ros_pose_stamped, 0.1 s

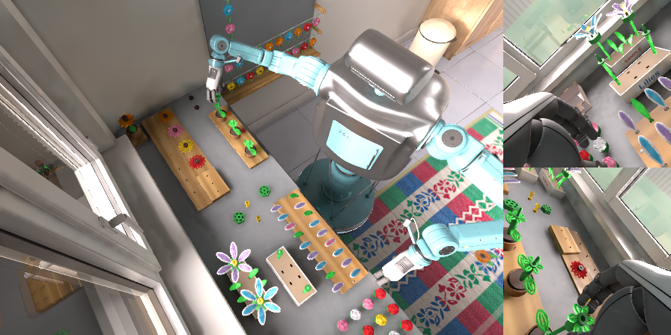R 230 -608 181, 0 0 -100, 97 22 0, 35, tips 15 21 124, 24 71 125, 7 71 125. L 471 312 202, 0 0 -100, -97 25 0, 28, tips 15 -25 124, 24 -68 126, 6 -68 125. Base. Camera 841 111 1248, -35 -31 -88, -62 79 -3
right_pose: {position: {x: 0.2301, y: -0.6080, z: 0.1810}, orientation: {x: -0.623, y: -0.782, z: -0.001, w: 0.001}}
right_gripper: {position: 0.0348}
right_thumb: {thumb_x: 0.0153, thumb_y: 0.0213, thumb_z: 0.1241}
right_index: {index_x: 0.0240, index_y: 0.0712, index_z: 0.1250}
right_middle: {middle_x: 0.0066, middle_y: 0.0711, middle_z: 0.1250}
left_pose: {position: {x: 0.4705, y: 0.3115, z: 0.2024}, orientation: {x: 0.614, y: -0.790, z: 0.001, w: 0.001}}
left_gripper: {position: 0.0278}
left_thumb: {thumb_x: 0.0151, thumb_y: -0.0254, thumb_z: 0.1245}
left_index: {index_x: 0.0238, index_y: -0.0680, index_z: 0.1256}
left_middle: {middle_x: 0.0063, middle_y: -0.0685, middle_z: 0.1253}
base: {forward: 0.0000, left: 0.0000, turn_left: 0.000}

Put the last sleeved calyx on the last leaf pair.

right_pose: {position: {x: 0.2304, y: -0.6082, z: 0.1747}, orientation: {x: -0.623, y: -0.782, z: -0.001, w: 0.002}}
right_gripper: {position: 0.0203}
right_thumb: {thumb_x: 0.0153, thumb_y: 0.0270, thumb_z: 0.1235}
right_index: {index_x: 0.0237, index_y: 0.0688, index_z: 0.1245}
right_middle: {middle_x: 0.0066, middle_y: 0.0685, middle_z: 0.1244}
left_pose: {position: {x: 0.4708, y: 0.3113, z: 0.2024}, orientation: {x: 0.614, y: -0.790, z: 0.001, w: 0.001}}
left_gripper: {position: 0.0276}
left_thumb: {thumb_x: 0.0151, thumb_y: -0.0249, thumb_z: 0.1246}
left_index: {index_x: 0.0237, index_y: -0.0681, index_z: 0.1255}
left_middle: {middle_x: 0.0063, middle_y: -0.0683, middle_z: 0.1252}
base: {forward: -0.0001, left: 0.0001, turn_left: 0.000}
